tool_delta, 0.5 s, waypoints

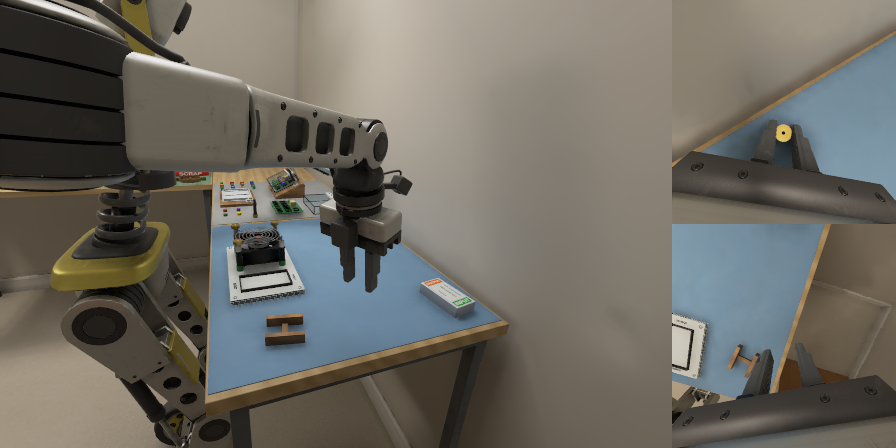R 49 247 413, 10 99 11, 77 0 -64, 31. L 152 382 997, 54 81 -24, -42 0 -91, 20. Base. Camera 399, 2 36 93, 100 -5 0

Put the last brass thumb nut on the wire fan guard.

R500500500 L509517480499500499480 B500500500
